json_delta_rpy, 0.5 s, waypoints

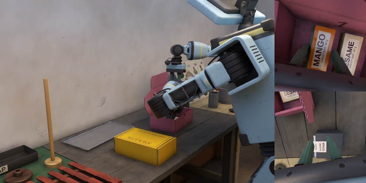R 558 -240 181, -4 13 -99, 100 7 -3, 33. L 459 3 29, 34 1 -94, 5 -100 0, 58. Base. Camera -307 1321 572, 58 -78 -24, -81 -59 -2

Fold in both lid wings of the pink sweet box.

{"right": {"position": {"x": -2.5, "y": 8.8, "z": 0.3}, "rotation": {"roll": -0.1, "pitch": 0.2, "yaw": -0.4}}, "left": {"position": {"x": -4.9, "y": 43.8, "z": 96.0}, "rotation": {"roll": 1.3, "pitch": 1.5, "yaw": -12.3}, "grip": 0.30}, "base": {"forward": -0.5, "left": -0.1, "turn_left": 0.0}}
